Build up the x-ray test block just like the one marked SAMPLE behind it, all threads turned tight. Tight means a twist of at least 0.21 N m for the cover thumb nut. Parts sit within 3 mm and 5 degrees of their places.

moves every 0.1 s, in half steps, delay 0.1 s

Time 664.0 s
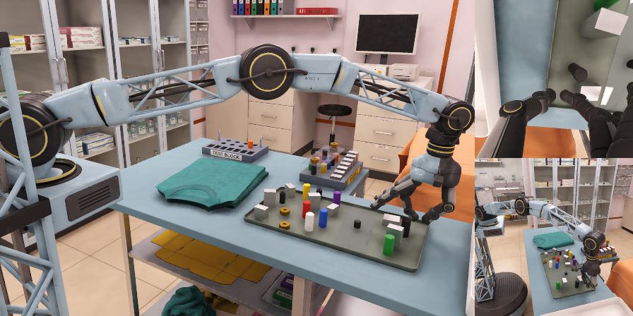C520 R624626469496600502410496544006t500492675i530624657m500521678r470620661e514529457

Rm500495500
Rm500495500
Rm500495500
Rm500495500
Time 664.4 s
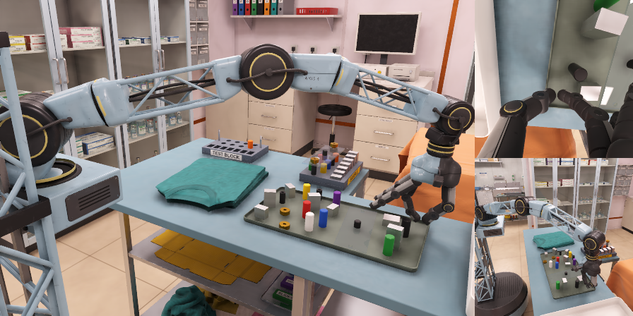C520 R624626469496600502410496544001t500492676i530625657m500516678r470620661e514529457

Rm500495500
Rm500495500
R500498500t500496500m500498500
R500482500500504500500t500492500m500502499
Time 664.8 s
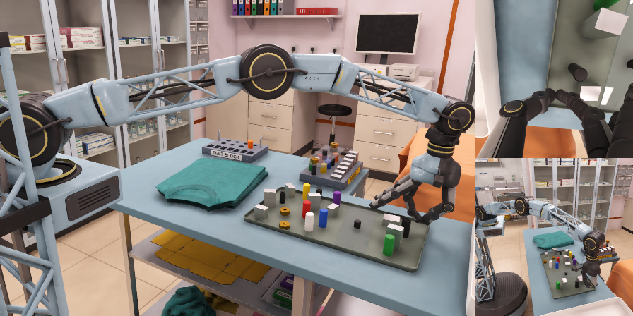C520 R624626469496600502410496544000t500491676i530625657m500512679r470620661e514529457

R498458498500508500500t500490500m500506499e493476507
R483432495500516500500t500489500m500509500e482436515
R466416489500522500500t500488500m500511500e470402513
R448436478500524500500t500490500m500509500e459386507
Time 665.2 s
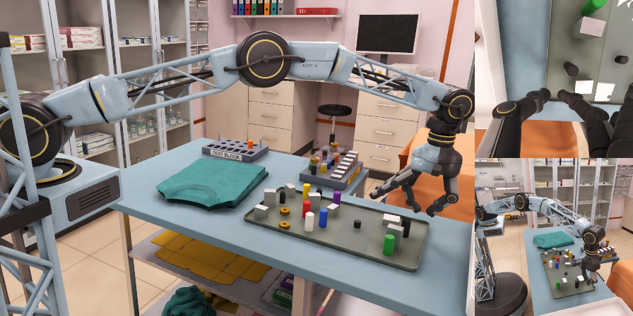C520 R622617469496600502414496551014t500480676i530625657m500518678r470620661e513523459

R434476470500522500500
R443516477500518502500
R466528489500512502500
R487526496
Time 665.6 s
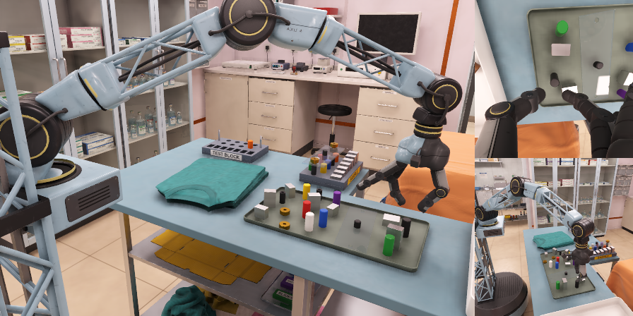C520 R611613464497600503422496563029t500473676i530625657m500525678r470620661e505503460

R496512499500502500500
hold
hold
hold
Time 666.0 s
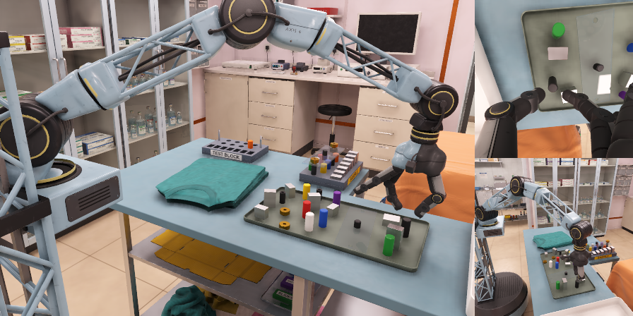C520 R610615463497600503423496564030t500472676i530625657m500525678r470620661e504502460

R502520500498502502500
R502536500
R502546500
R500538500t500502500m500499500
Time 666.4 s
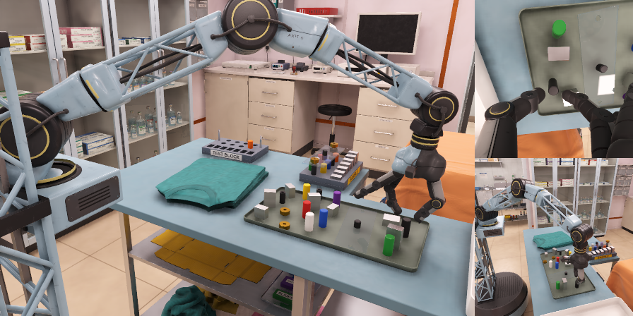C520 R611621463496600502424495565030t500472676i530625657m500525678r470620661e506506460

R498522500t500505500m500495500
Rt500505500
R500502500t500505500m500495500
Rt500505500m500495500
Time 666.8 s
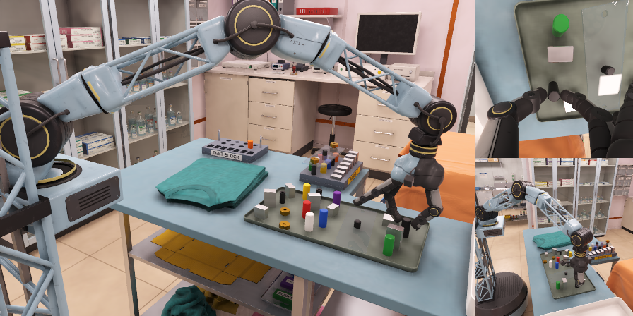C520 R610624464496600502424495565022t500476676i530625657m500521678r470620661e507507460

Rt500505500m500495500
Rt500503499m500495498
Rt500508497i500496503m500487495r500501499
Rt500513494i500492507m500480491r500497502
Rt500514494m500479491r500494505
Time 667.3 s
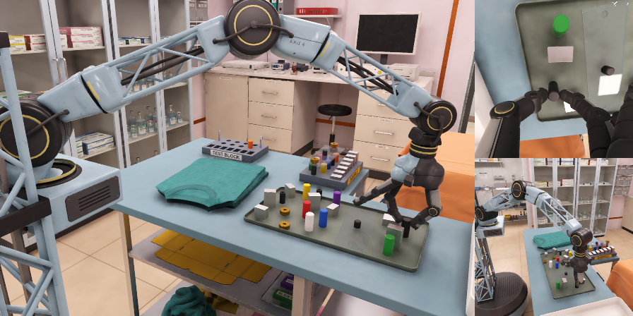C520 R610624463496600502424495565017t500479676i530624658m500519678r470619662e507507460

R498500500t500514494i500492506m500478491r500494504
Ri500492506r500496503
Ri500492506r500497502
Ri500492505r500495503
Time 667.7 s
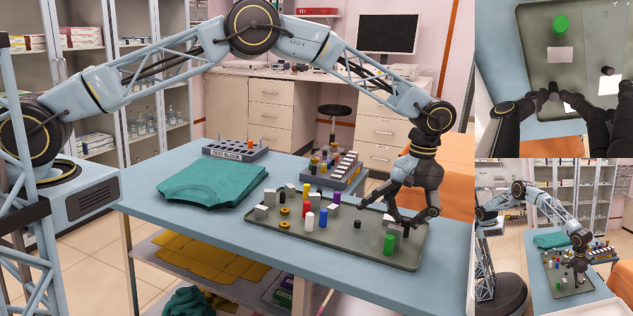C520 R610624463496600502424495565016t500480675i530614666m500519678r470611668e507507460

Rr500497502
Ri500497502r500497502
R500486500500502500500i500495503r500496502
R498460502r500498501
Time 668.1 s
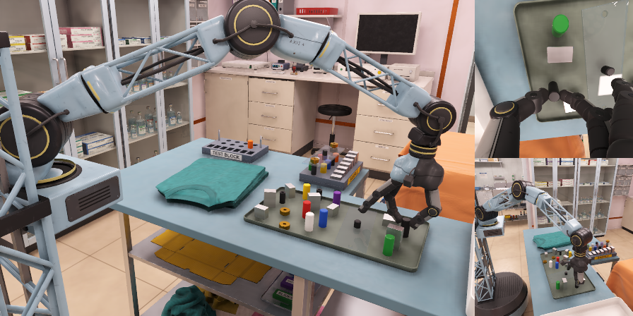C520 R610624464496600502424495565016t500480675i530606671m500519678r470607671e507507460

R490428516500504500500i500497501r500498501
R476404538500508500500i500498501r500497502
R457412568500510500500i500498501e453428544
R441442595500510500500i500496502r500498501
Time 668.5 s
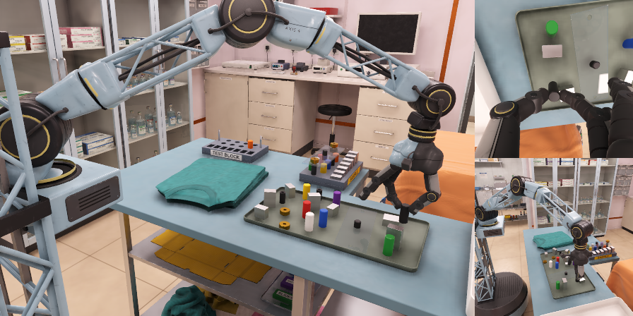C520 R608612467496600503426495567016t500480675i530602673m500519678r470604673e503499461

R430474613498510500500
R426492618498510502500
R426496618500510502500i500498501r500499500
R427500620500510502500
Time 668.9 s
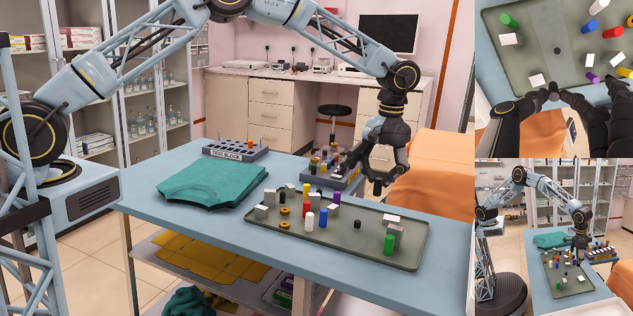C520 R595604488497600502431496573016t500480675i530598675m500519678r470601674e492487474

R427500620500510500500r500498501e450472565
R425500620500510500500i500499500r500497501e450476565
R424500618500510502500e451480561
R426498616500510502500e455484556
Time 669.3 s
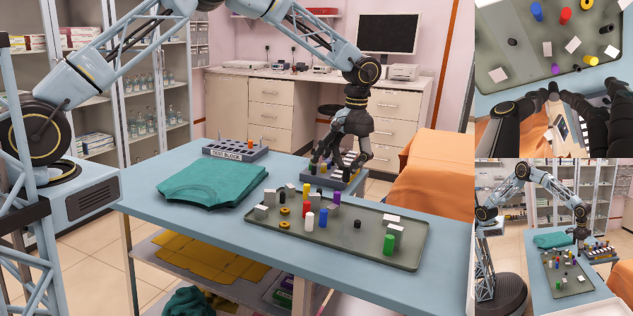C520 R580604512497600502437496577016t500480675i530597676m500519678r470599675e482481486

R426500618502510500500i500498500r500497501e454486554
R425500620502510500500e452490555
R427498620500510502500
R426498618500510502500
